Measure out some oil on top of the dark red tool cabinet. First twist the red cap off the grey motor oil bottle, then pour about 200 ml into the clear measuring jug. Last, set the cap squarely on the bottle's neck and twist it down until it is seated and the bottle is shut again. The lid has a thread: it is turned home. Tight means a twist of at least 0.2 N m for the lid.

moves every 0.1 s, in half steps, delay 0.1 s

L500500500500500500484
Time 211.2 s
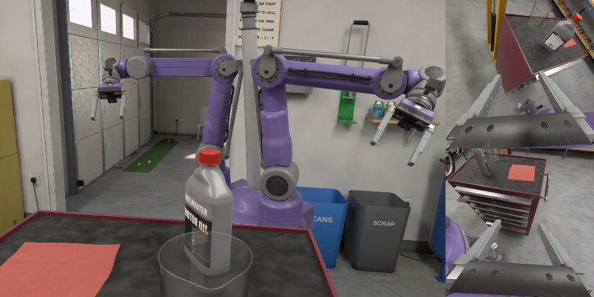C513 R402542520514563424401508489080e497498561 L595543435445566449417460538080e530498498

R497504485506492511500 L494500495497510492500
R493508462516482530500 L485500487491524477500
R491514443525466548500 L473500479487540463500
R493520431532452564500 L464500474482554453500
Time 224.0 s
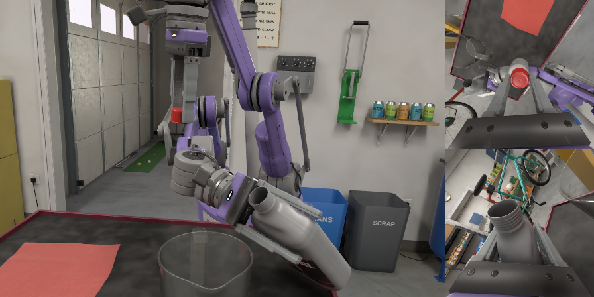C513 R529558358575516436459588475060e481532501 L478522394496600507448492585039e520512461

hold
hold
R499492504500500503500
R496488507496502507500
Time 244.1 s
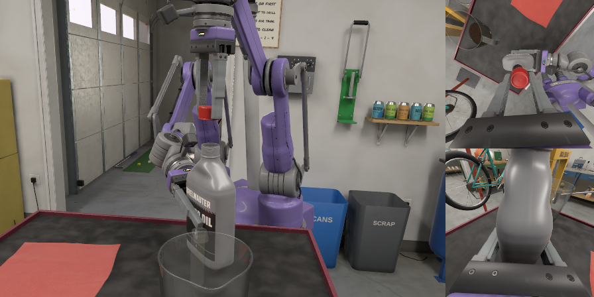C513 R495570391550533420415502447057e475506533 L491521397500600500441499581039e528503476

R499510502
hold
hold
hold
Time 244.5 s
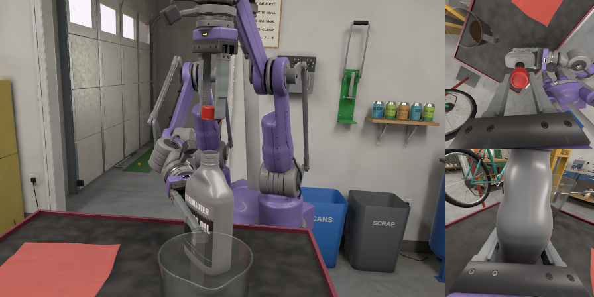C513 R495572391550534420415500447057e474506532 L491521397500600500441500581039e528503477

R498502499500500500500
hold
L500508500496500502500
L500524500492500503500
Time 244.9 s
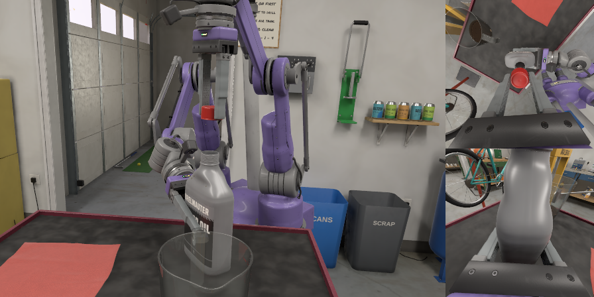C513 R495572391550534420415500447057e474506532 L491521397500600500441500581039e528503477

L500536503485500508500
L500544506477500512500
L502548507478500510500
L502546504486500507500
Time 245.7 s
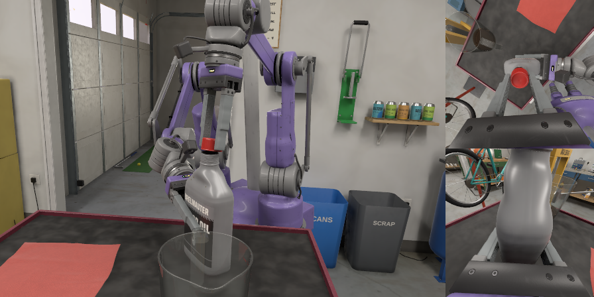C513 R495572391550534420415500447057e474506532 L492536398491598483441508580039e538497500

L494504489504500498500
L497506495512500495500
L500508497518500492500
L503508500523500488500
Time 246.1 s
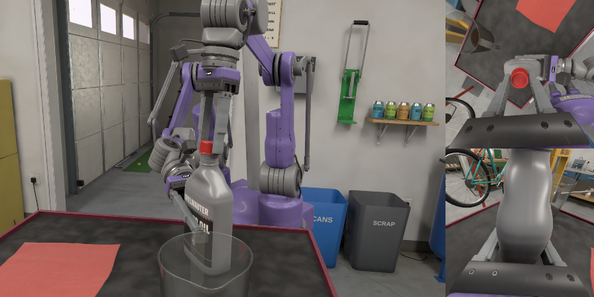C513 R495572391550534420415501447057e474507532 L491537397493599488441506580039e536498495

L502506501519500490500
L500504500510500495500
hold
hold
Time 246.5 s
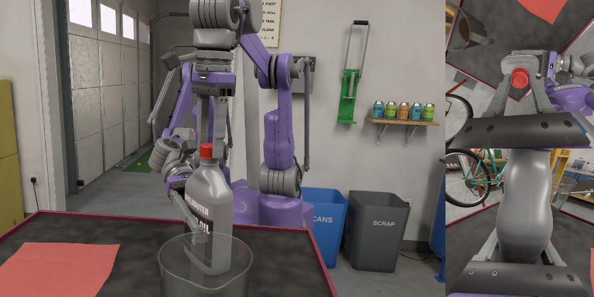C513 R495572391550534420415500447057e474506532 L491538397499600500441499581039e533499487

hold
L500506500
L500512500
L500512500
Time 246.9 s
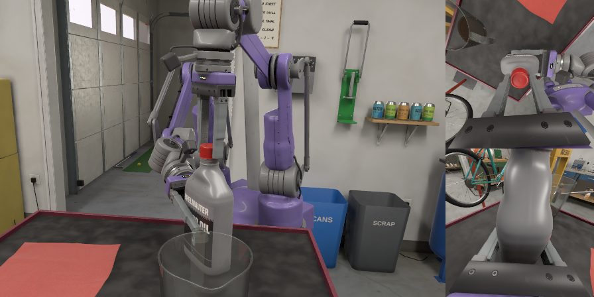C513 R495572391550534420415500447057e474506532 L491539397499600500441499581039e533499487

L502510501500504500500
L502506501500524500500
L500506500500548500500
L500506500501576498500
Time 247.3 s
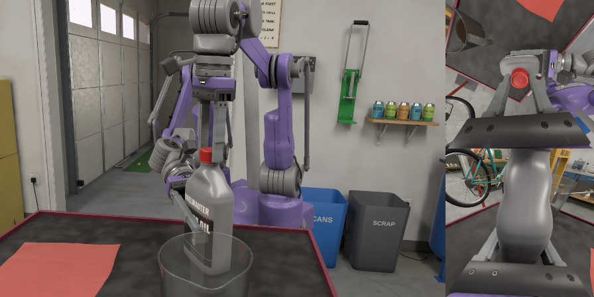C513 R495572391550534420415500447057e474506532 L491540397499600500447500585039e533499488

L501506498501596498500
L501506498500604500500
L503506500500606500500
L501506498500608500500
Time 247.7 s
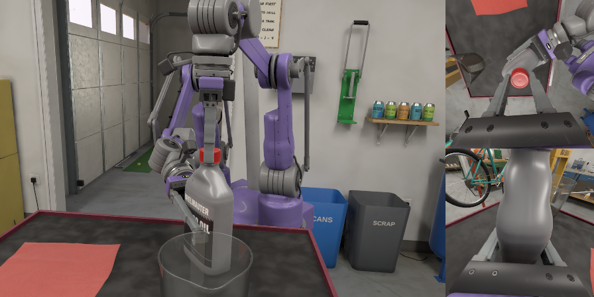C513 R495572391550534420415500447057e474506532 L491540397500600500510500599039e533499488

L501506498501608498500
L501504498501606498500
L501504498500606500500
L503504497500606500500
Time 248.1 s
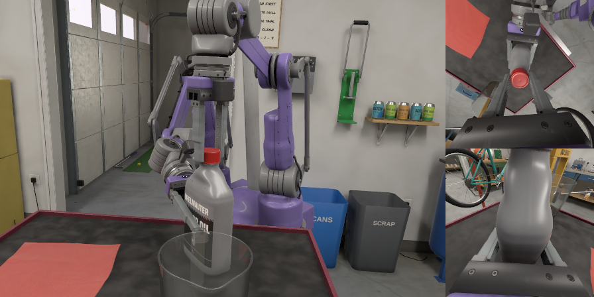C513 R495572391550534420415500447057e474506532 L491540398500600500579500562039e533499488

L501504498500606500500
L501504498500606500500
L501504498500608500500
L500504497501608498500
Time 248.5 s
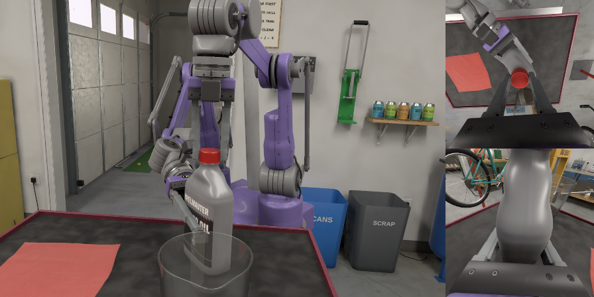C513 R495572391550534420415500447057e474506532 L491541398500600500599500487039e533499489

L500504497501606498500
L500502497500606500500
L501502498500606500500
L501502498500606500500
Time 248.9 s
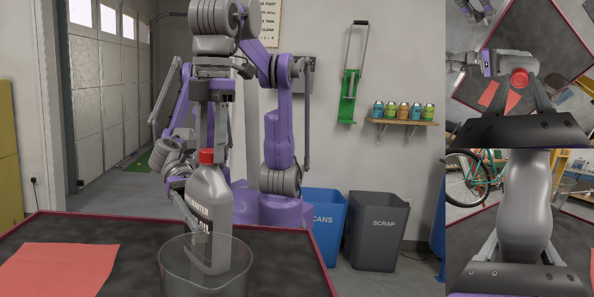C513 R495572391550534420415501447057e474506532 L491541397500600500560500420039e533499489

L498502499500606500500
L498502499500606500500
L498502499500606500500
L500502500500604500500
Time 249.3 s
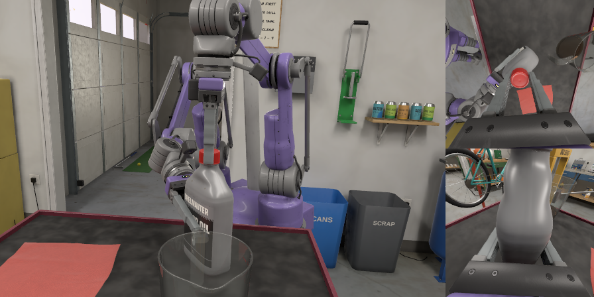C513 R495572391550534420415501447057e474506532 L491541397500600500483500401039e533499489

L500502500500602500500
L500500500500586500500
L500500500500564500500
L500500500500536500500
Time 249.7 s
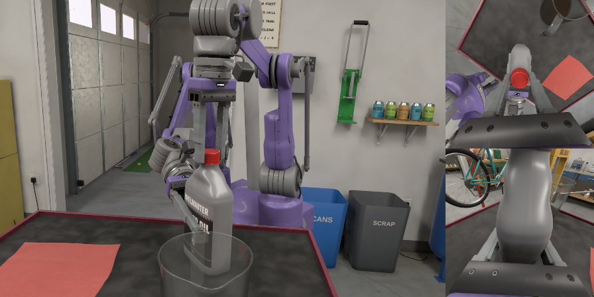C513 R495572391549534420415500448057e474506533 L491541397499600500422499437039e533499488

hold
L500500500500508500500
hold
hold
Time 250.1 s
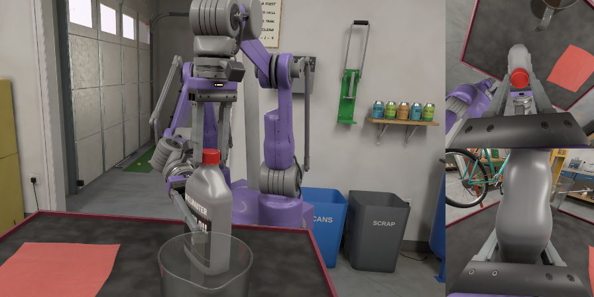C513 R494572391547534419414500450057e475506533 L491541397499600500414499448039e533499489

R503506500500494500523 L500500500500508500525
hold
hold
L500500500
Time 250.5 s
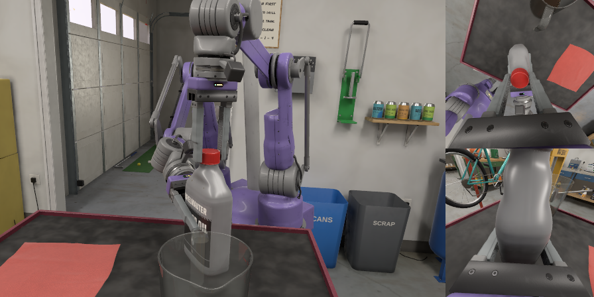C513 R495573391547534419414500450064e475506533 L491541397499600500414499449043e533499488

hold
hold
R500498503 L500498500
R492492512 L500482500
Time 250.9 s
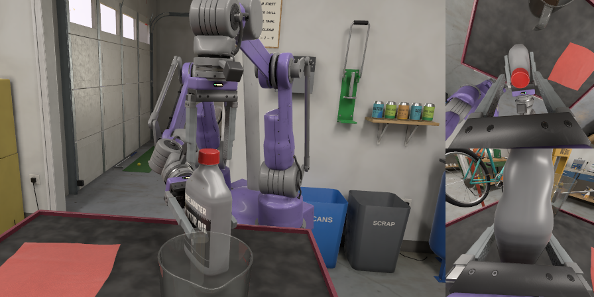C513 R495573391549534420415500448080e474507532 L491541397499600500413499451064e533499489

R483486525 L500460500
R473478540 L500438500
R469472552 L500428500
R465468557 L500438500
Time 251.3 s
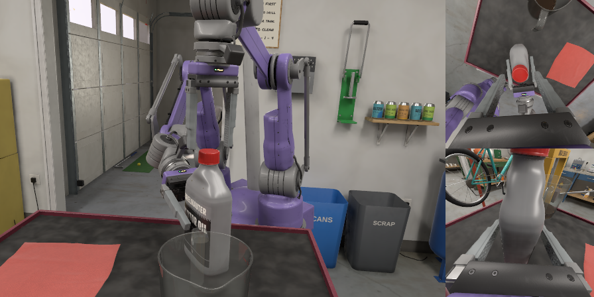C513 R491570397549534420415500448080e474504537 L491533397499600500413499451064e532500485

R465466559 L500456500
R465468557 L500476500
R466472552
R475478542
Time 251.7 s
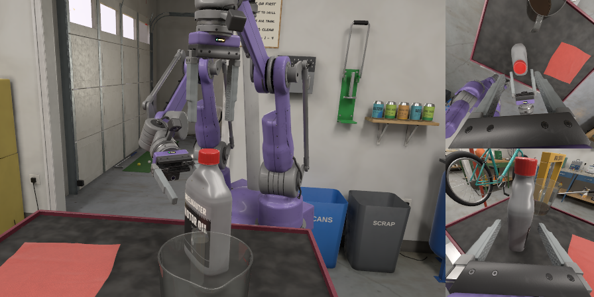C513 R483563409549534420415500448080e475500550 L491522397499600500413499451064e529502479

R484484528
R491492513
hold
R500500500
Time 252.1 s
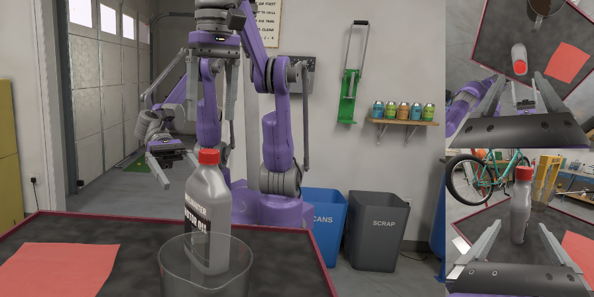C513 R479559416549534420415500448080e476498557 L491522397499600500413499451064e529502479

R500500500
hold
hold
hold
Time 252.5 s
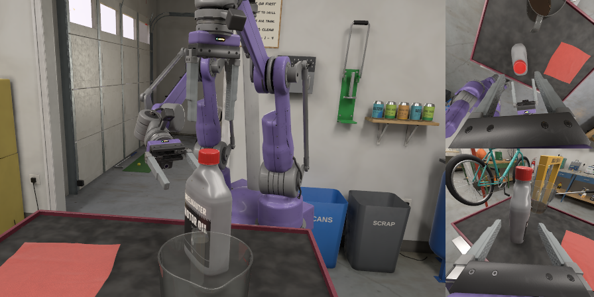C513 R479559416550534420415500447080e476498557 L491522397499600500413499451064e529502479

hold
hold
hold
hold
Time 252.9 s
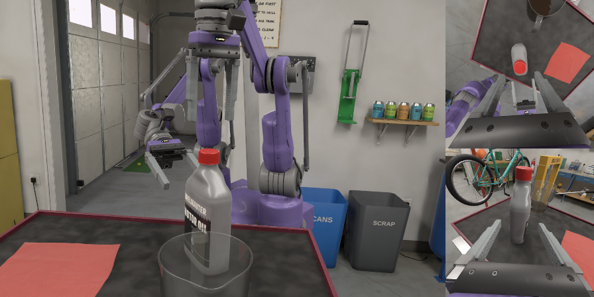C513 R479559416549534420415500447080e476498557 L491522397499600500413499451064e529502479

hold
hold
hold
hold
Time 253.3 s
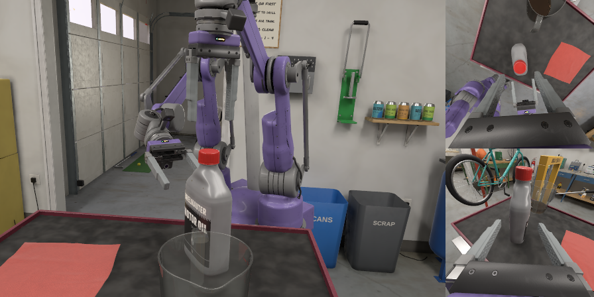C513 R479559416549534420415500447080e476498557 L491522397499600500413499451064e529502479

hold
hold
hold
hold
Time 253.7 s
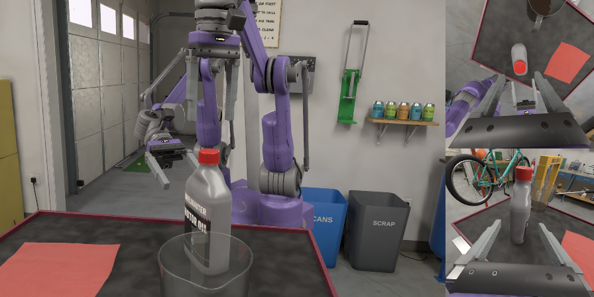C513 R479559416549534420415500447080e476498557 L491522397499600500413499451064e529502479

done
